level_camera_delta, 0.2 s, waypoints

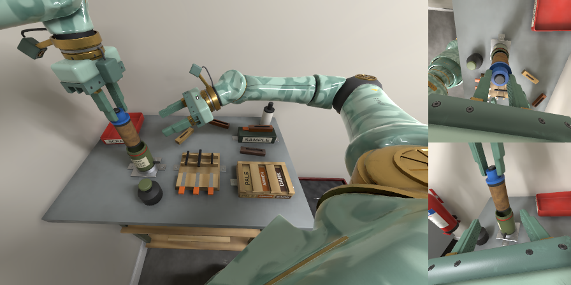R -132 274 333, -90 31 -31, -33 1 94, 73. L -229 217 304, 0 100 -1, 18 1 98, 29. Base. Head -37 47. Camera 450, 0 73 68, 100 0 0

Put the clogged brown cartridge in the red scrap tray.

R450503487501502500500 L500499500500500500471 B500500500
